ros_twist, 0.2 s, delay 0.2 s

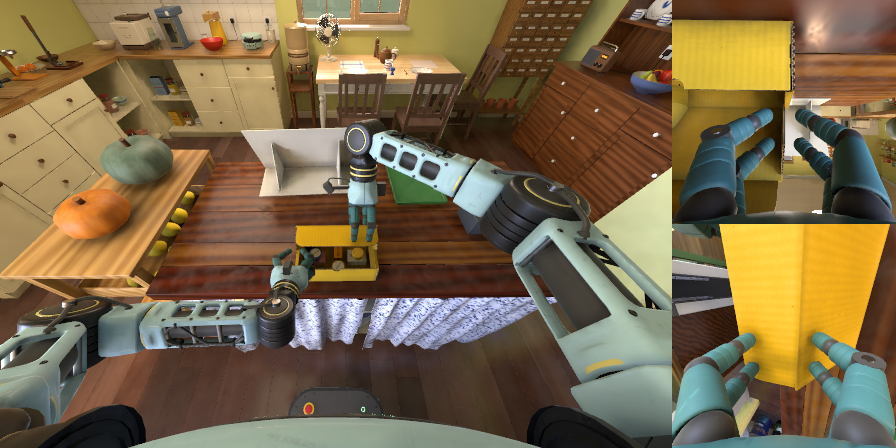R 491 -60 1098, -33 0 -94, 94 1 -33, 58, tips 18 -37 131, 19 37 131, -19 37 131, -19 -37 131. L 451 109 1019, 88 1 -48, -1 100 0, 22, tips 18 19 131, 19 -19 131, -19 -19 131, -19 19 131. Base. Head 0 50. Camera 132 1 1546, 64 0 -77, 0 -100 0

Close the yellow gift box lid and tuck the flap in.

right_twist: {linear: {x: 0.000, y: 0.000, z: 0.000}, angular: {x: 0.00, y: 0.00, z: 0.00}}
right_gripper: {position: 0.058}
right_thumb: {thumb_x: 0.000, thumb_y: 0.000, thumb_z: 0.000}
right_index: {index_x: 0.000, index_y: 0.000, index_z: 0.000}
right_middle: {middle_x: 0.000, middle_y: 0.000, middle_z: 0.000}
right_ring: {ring_x: 0.000, ring_y: 0.000, ring_z: 0.000}
left_twist: {linear: {x: 0.018, y: 0.187, z: 0.019}, angular: {x: -0.07, y: 0.62, z: 0.10}}
left_gripper: {position: 0.022}
left_thumb: {thumb_x: 0.000, thumb_y: 0.000, thumb_z: 0.000}
left_index: {index_x: 0.000, index_y: 0.000, index_z: 0.000}
left_middle: {middle_x: 0.000, middle_y: 0.000, middle_z: 0.000}
left_ring: {ring_x: 0.000, ring_y: 0.000, ring_z: 0.000}
cmd_vel: {linear: {x: 0.000, y: 0.000}, angular: {z: 0.00}}
head: {pan: 0.00, tilt: 0.00}
